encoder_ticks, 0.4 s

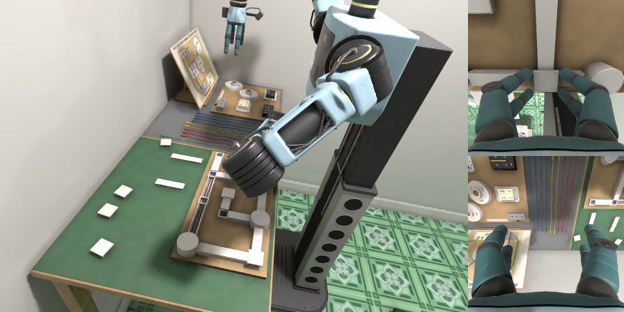R joints -18 128 26 121 -56 75 131, 391 -265 361, 0 0 -100, 0 100 0, 112, tips 19 -66 131, 19 66 131, -19 66 131, -19 -66 131. L joints 53 38 -111 133 -142 82 13, 195 92 47, 0 0 -100, -2 -100 0, 41, tips 19 28 130, 19 -28 130, -19 -28 130, -19 28 130. Torso joints 813. Base. Camera 261 776 658, 6 -79 -62, -98 -15 10
1848,3509,2344,3425,1408,2902,3542,112,19,-66,131,19,66,131,-19,66,131,-19,-66,131,2652,2485,786,3560,435,2978,2200,41,19,28,130,19,-28,130,-19,-28,130,-19,28,130,813,0,0,2048

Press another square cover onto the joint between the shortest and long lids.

1848,3509,2344,3425,1407,2902,3542,112,19,-66,131,19,66,131,-19,66,131,-19,-66,131,2658,2488,793,3576,445,2990,2203,26,19,21,131,19,-20,131,-19,-20,131,-19,21,130,813,0,0,2048
